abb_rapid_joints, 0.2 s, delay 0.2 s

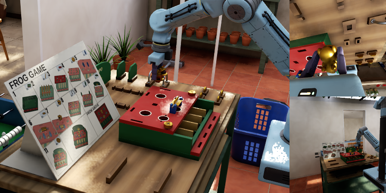R joints -24 41 -40 89 -131 -72 -3, 617 -7 134, 1 0 -100, 0 -100 0, 47. Torso joints 532. Camera 147 1438 730, 31 -85 -42, -93 -36 5
MoveAbsJ [-24.0,40.7,-40.1,88.7,-131.3,-71.5,-3.4], vmax, fine, tool0;
g_MoveTo 46.9;
Set_torso [532.4];

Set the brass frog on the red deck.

MoveAbsJ [-36.3,36.6,-41.4,91.9,-133.1,-72.3,8.0], vmax, fine, tool0;
g_MoveTo 37.5;
